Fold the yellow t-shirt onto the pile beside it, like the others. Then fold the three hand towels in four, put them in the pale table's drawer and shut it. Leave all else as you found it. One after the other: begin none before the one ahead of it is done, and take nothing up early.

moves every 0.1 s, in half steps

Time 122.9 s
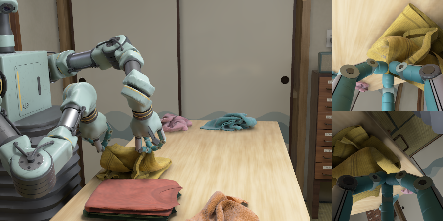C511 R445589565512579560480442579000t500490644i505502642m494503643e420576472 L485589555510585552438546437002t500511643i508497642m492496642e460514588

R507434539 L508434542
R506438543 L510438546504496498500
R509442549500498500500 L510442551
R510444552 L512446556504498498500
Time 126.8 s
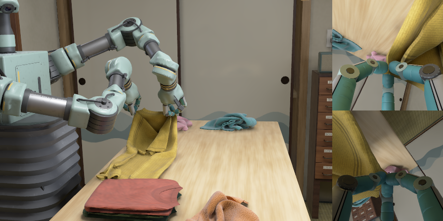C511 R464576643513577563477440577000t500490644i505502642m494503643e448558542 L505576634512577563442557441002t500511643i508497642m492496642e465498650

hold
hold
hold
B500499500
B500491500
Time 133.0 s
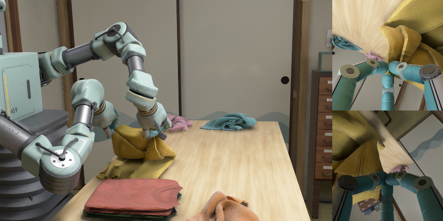C511 R450579584514564576476428565000t500490644i505502642m494503643e433578481 L491579574515565575443568453002t500511643i508497642m492496642e461504587

Re504484489
Re513460475
Re519434460 L498498501
Re522420457
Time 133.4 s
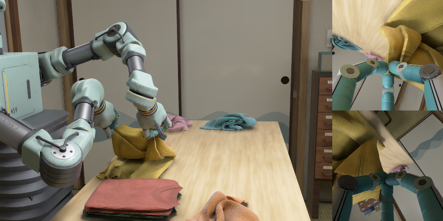C511 R450579584514564575476428565000t500490644i505502642m494503643e435573478 L491579574515565575443568453002t500511643i508497642m492496642e461504587

Re521412460
Re519410465 L498498501502500499500
Re518408472
Re513422476
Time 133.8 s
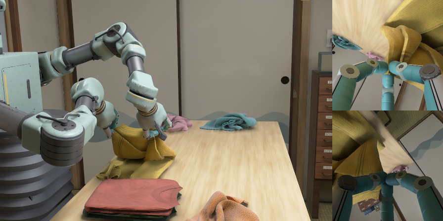C511 R450579584514564575476428565000t500490644i505502642m494503643e439558472 L491579573515564575443568454002t500511643i508497642m492496642e461504586

hold
hold
hold
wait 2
R497500497 L497500497
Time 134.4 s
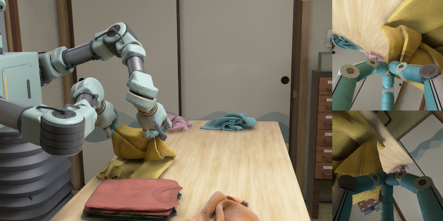C511 R450579584514564576476428565000t500490644i505502642m494503643e440552471 L491579573515564575443568454002t500511643i508497642m492497642e461504586

R496504491e491518491 L494502492
R492508482e484532483 L492508482
R491512475 L490512474
R489516470 L490514467498500501500
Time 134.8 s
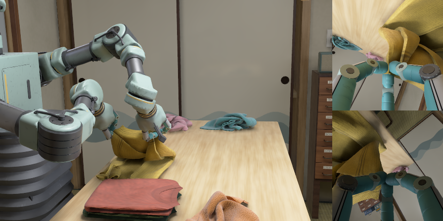C511 R450580581514564575476428565000t500490644i505502642m494503643e438555469 L490580571515564575443568454002t500511643i508497642m492496642e461506584

R489516470499502498500 L490516467
R488518468 L490516467
R489518470 L488516468
R489518470 L490516467
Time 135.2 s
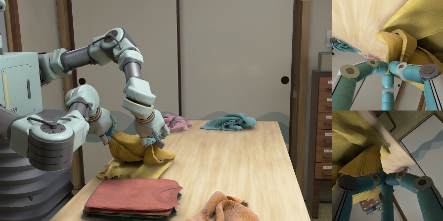C511 R448583576515564575476428566000t500490644i505502642m494503643e434558464 L489583565515564575443568453002t500511643i508497642m492496642e460509579

R489518470 L490518467e495534469
R490516469 L490518467e497540475
R490516469 L489516470
R491514475 L490512474
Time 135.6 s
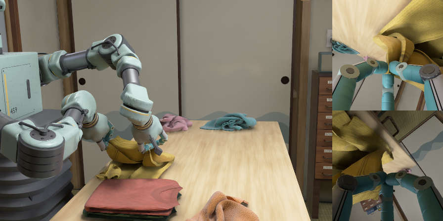C511 R447587571515564575476428566000t500490644i505502642m494503643e430560458 L487587559515564575443567453002t500511643i508497642m492496642e459514574

R492510482 L492508482
hold
hold
L498498501
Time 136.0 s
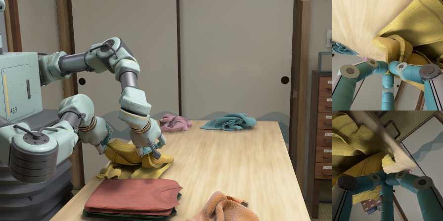C511 R446588568515564575476428566000t500490644i505502642m494503643e427561456 L486588557515564575443568453002t500511643i508497642m492496642e458516572

hold
hold
hold
hold
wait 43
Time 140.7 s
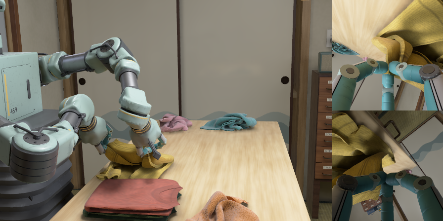C511 R446588568515564575476429566000t500490644i505502642m494503643e427561456 L486588557515564575443568453002t500511643i508497642m492496642e458516571

R497500499504500498500 L498500501506498499500
R497502497510500498500 L497502499512498497500e489524476
R495504494518500496500 L496504495518500496500
R494506492524500496500 L495506494523500496500
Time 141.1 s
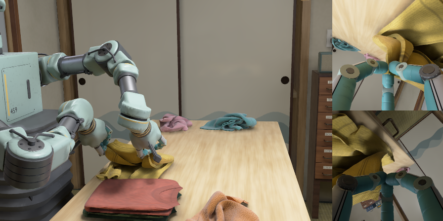C511 R446588567516561578476426563000t500490644i505502642m494503643e425564454 L486588556515560578444570456002t500511643i508497642m492496642e457518568

R494506492526500495500 L495508494526500495500e470546443
R494508492526500495500 L497506493528500494500e472560449
R496506495524498496500 L498502495526502495500e481564463
R497506497521498497500 L497504497521500497500t500485491e488564479
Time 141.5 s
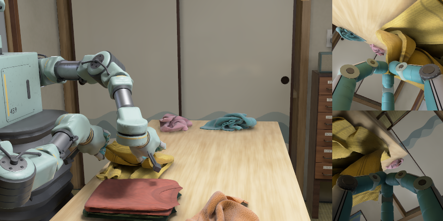C511 R445590566517547587473417549000t500490644i505502642m494503643e416571449 L486589555517546587446579469002t500510643i508497642m492497642e452526561

L496504500
R498500501506500499500
hold
hold
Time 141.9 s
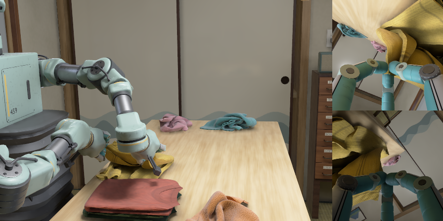C511 R445590565517543589472415546000t500490644i505502642m494503643e413573448 L486590554516543589447580472002t500510643i508497642m492496642e452531559

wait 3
R497498503
hold
R495498504
Re502494499
hold
hold
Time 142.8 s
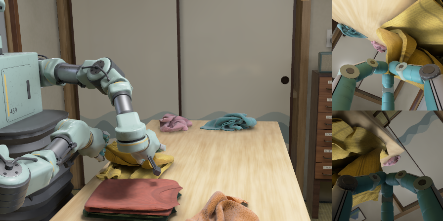C511 R445590566517543589472415546000t500490644i505502642m494503643e413573448 L486590554516543589447580472002t500510643i508497642m492496642e452531559

R499498503
Rt500515491i484492488m518490486 Lt500487493i484508489m517509488
Rt500502497i497499497m505498496 Lt500499498i496501497m505502496
Rt500488501i513509503m488508502 Lt500512503i511492503m490493503
Rt500483503i519512505m482511504 Lt500517503i516489504m484490504
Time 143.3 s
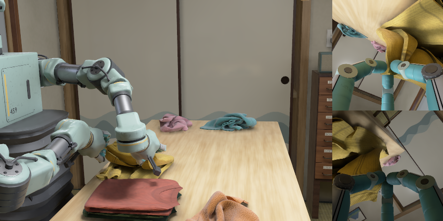C511 R445590566517543589472415546011t500484644i510506643m489506643e413573448 L486590554516543589447580472013t500517644i512494643m488494643e452531559

Rt500483503i519512505m482511504 Lt500517504i517489505m482489505
Rt500491502i511506503m490506503 Lt500508502i510494503m490494503
Rt500497500i504502501m496502501 Li503498501m497498501
Lt500499500
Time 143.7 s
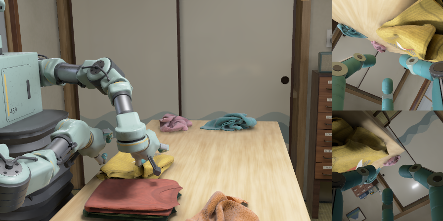C511 R445590566517543589472415546040t500472647i524514647m476514647e413573448 L486590554517543589447580472041t500529647i525486647m475486647e452531559

hold
R496498502
hold
R497498499 L496496502
Le499514498
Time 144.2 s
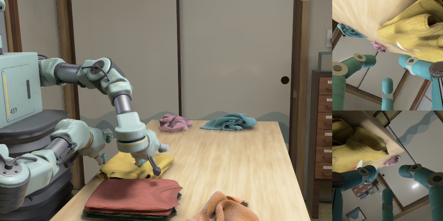C511 R445590565517543589472415546040t500472646i524514647m476514647e413573447 L486590554516543589447580472040t500528647i524486647m476486647e452531559

L497496499
R498498501t500495500i504503500m496503500 Lt500505500i504498500m496498500
R497498499 L498498501
R496496495494500501500 L497496499493500499500
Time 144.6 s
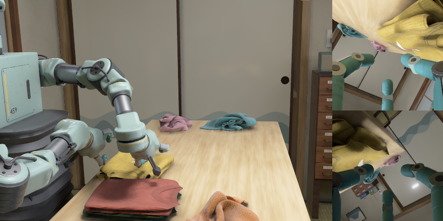C511 R445590565517543589472415546048t500467646i527516647m472516647e413573447 L486590554516543589447580472047t500532647i527484647m473484647e452531559

R494494492484502503500t500499500i502501500 L495494494483500501500
R493490485472502506500 L494490487472498502500
R494488476467504509500 L493488479466498502500
R492486468465504509500e534424493 L492486473463496501500
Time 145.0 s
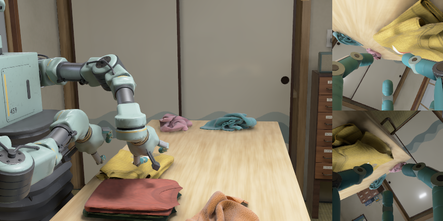C511 R444589562516555582476422558050t500467646i528517647m472517647e416567447 L485589551515555582446574460049t500533647i528484647m472484647e455529564

R490484458465504509500e526424490 L491484465463496501500e514480522
R488482453465502509500e524420489 L489482461464496503500e513480518
R487482451465502509500e519424489 L489482457464498503500e508478514
R488482453467502509500 L488482459466498502500e507482516
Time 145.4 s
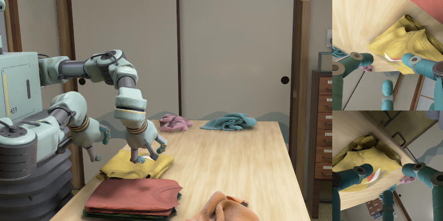C511 R443588554514569571481432571050t500467646i529517647m472517647e420555445 L484587544513569571446565446049t500533647i528484647m472484647e457525568

R491484460468502508500 L491484465468498501500e508486514
R492488468475502507500 L492488473474498501500e506488513
R495490478481500506500 L494490481481498502500e503494507
R494494487486500504500 L495492489487498501500e502496504
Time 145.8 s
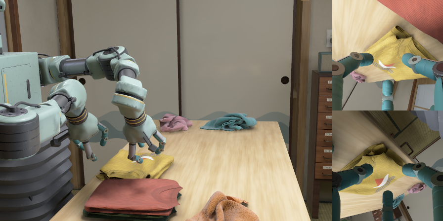C511 R441586547512581558484444581050t500467646i529517647m472517647e423545445 L482586538512580558446554436049t500533647i528484647m472484647e458522571

hold
L497496499496500500500
R498498501
hold
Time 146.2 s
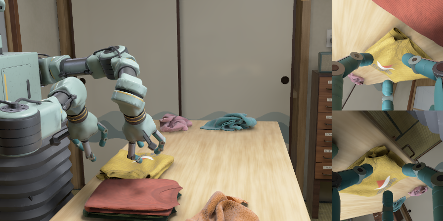C511 R441586547511582556484446583050t500467646i529517647m472517647e424543445 L482586537511582556446553434049t500533647i528484647m472484647e459522571

hold
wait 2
R499500507497500499500t500497500i503502500m497502500 L499500507498502501500t500504500i503498500m497498500
R501502513493498499500 L498502510495506504500
R505506520486494498500 L498506516489510509500
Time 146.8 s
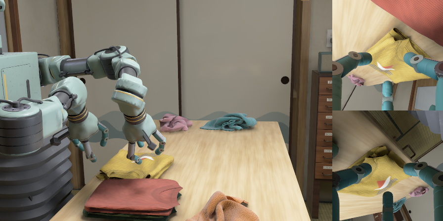C511 R441586547511583555484447583056t500464646i531518647m469518647e424543446 L482586538511583555444551435055t500536647i531482647m469482647e459522572

R509508525480492496500i501500500 L499508522483514512500
R511510530475490494500 L500510529480516514500
R515510533473490493500 L499512531479518516500
R514510535471490493500 L499512531477520517500
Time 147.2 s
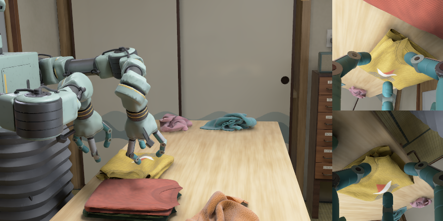C511 R444588551511589544478460589057t500464646i531518647m469519647e432538455 L483588542509589545434539435056t500537647i531482647m469482647e464523582

R514512535471490493500 L498512529477520517500
R513514534471488493500 L500514529477520517500
R512514532471488493500 L499516527477520517500
R510516526471488493500 L500518524477520517500
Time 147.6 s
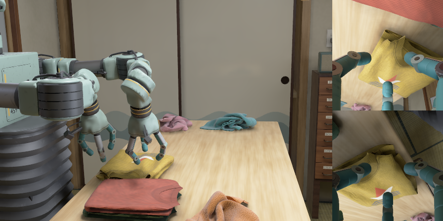C511 R446591556512595529471476592057t500464646i531518647m469519647e441532468 L483591546504595532424524440056t500537647i531482647m469482647e468527595

R506520524471490493500 L498520521477520517500
R504524518474492496500 L498526516478516514500
R501530513480494500500 L499530512481512511500
R499536507486496502500 L499536507485506505500
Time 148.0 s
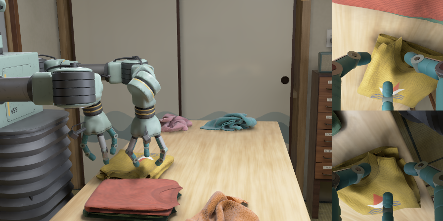C511 R447596559512598516466489593057t500464646i531518647m469519647e445528480 L483596548499598520417510445056t500537647i531482647m469482647e470533604

R500540504489498505500 L498540505487502501500
R498536501491500504500 L499536503491500500500
R499528503495500504500 L497528503493500499500
L499514503
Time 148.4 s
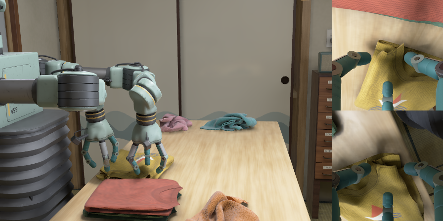C511 R447602559509599511466493594057t500464646i531518647m469519647e447531484 L483602548499599515417507445056t500537647i531482647m469482647e470539608

hold
hold
R497498499
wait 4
R499496498 L497498499
L497498497
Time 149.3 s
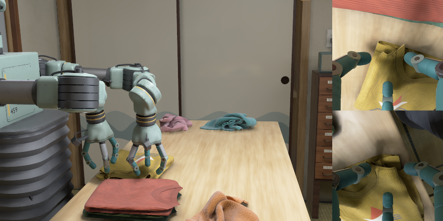C511 R447602559509599511466492594057t500464646i531518647m469519647e447532484 L483603548499599514417507445056t500537647i531482647m469482647e470539609

hold
R497498499
hold
hold
R497502497 L497500499
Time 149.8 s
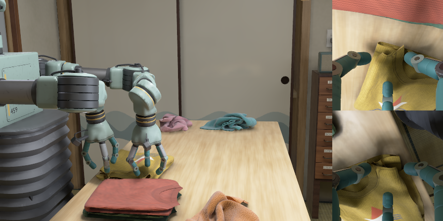C511 R447602559509599511466492594057t500464646i531518647m469519647e447532483 L483603548499599514417507445056t500537647i531482647m469482647e470540609

R493506494 L497504499
R491512491 L498508496
R489514490e498504495 L498512496e498522490
R490516492e498506496 L498516496e498522490
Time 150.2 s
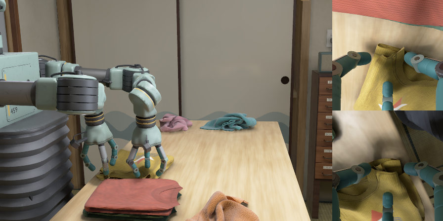C511 R447604557509599511466492594057t500464646i531518647m469519647e446533482 L483604547499599514417507445056t500537647i531482647m469482647e470541608

R493518494 L497518497
R497518499 L497516499
R497516499 L497514499
R498510501498500501500
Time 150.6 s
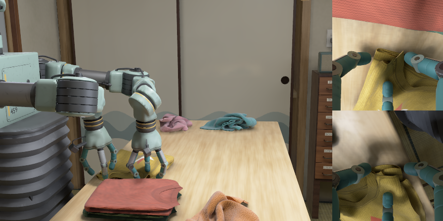C511 R446607557509599511466492594057t500464646i531518647m469519647e446534482 L483607547499599514417507445057t500537647i531482647m469482647e470543608

L498504501
hold
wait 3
Lm500500499
R498500501 L496502502
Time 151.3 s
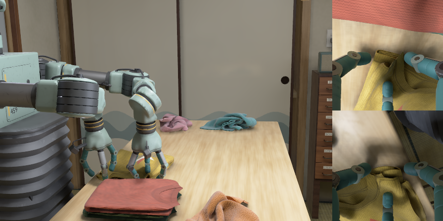C511 R446608557509599511466493594057t500464646i531518647m469519647e446534483 L483608547499599514417507445057t500537647i531482647m469482647e470544608

R498504501 L496504502
R498506501 L496508502
R498506501 L498506501
R498506501 L499508503
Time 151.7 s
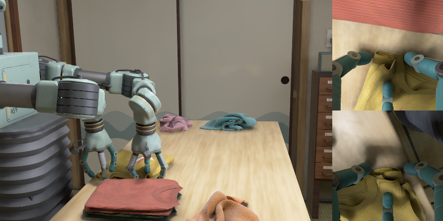C511 R446609557509599511466493594057t500464646i531518647m469519647e446535483 L483609547499599514417507445057t500537647i531482647m469482646e470545608

R498506501 L498506501
Lm500500501
R498502501m500499499 L498502501
R500502500
Rm499500500 L498504501
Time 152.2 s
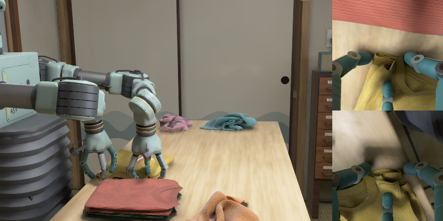C511 R446610557509599511466493594056t500464646i531518647m469518646e446536483 L483610547499599514417507445057t500537647i531482647m469482647e470545608

R500502500
Li501500500
R500504500
hold
Ri500501500 L499506503t500500499m499499500
hold
Rm500500501
L496504502
Rt500499501 Lt500500501i502500500
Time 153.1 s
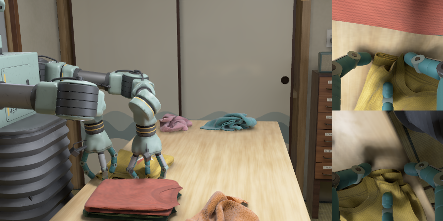C511 R446610557508599511466493594057t500464646i531518646m468518647e446536483 L483610547500599514417508445057t500536646i531482646m468482646e470545608

Lm500499501
Ri501500500 Li500501500
Lt500497499i494503499m505503499
Rt500498500
L499504503
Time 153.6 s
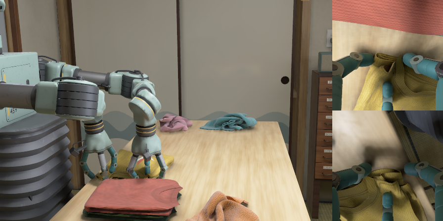C511 R446610557509599511466493594057t500464646i532518646m469518647e446536483 L483610547499599514417507445051t500534646i527484646m470482646e470545608

Rt500501500i498499500m502499500 Lt500498500i497502500m505503500
R500502500502500499500t500504499i495498499m505497498 L499504503500500500500t500494499i494504498m509506498
R501502502t500510498i488494497m512493496 Lt500493498i492505497m511507497
R499502503504500498500t500517495i480489493m521488492 L497504503503500501500t500488496i486508494m517510494
